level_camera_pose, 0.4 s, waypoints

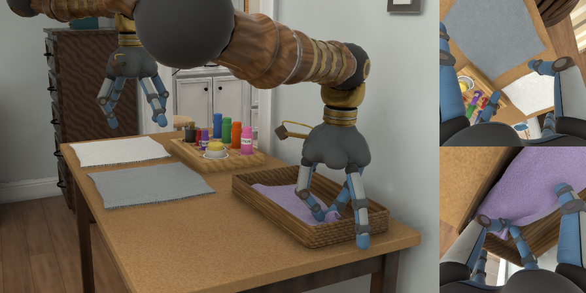R 209 379 873, -4 100 4, 95 3 31, 1, tips 0 -18 177, 116 0 177, 0 2 178, -115 0 177. L -216 265 1208, 0 100 0, -82 0 -58, 95, tips 0 57 179, 146 0 157, 0 -57 179, -144 0 159. Base. Camera 408, 0 27 96, 100 0 0
R552595468496600504595503531001t500500500i500500500m500500500r500500500 L446566552500600500418500442095t500500500i500500500m500500500r500500500 B500500500

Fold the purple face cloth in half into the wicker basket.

R552595468496600504595503531000t500510495m500481488 Lt500499500m500501500r497500498
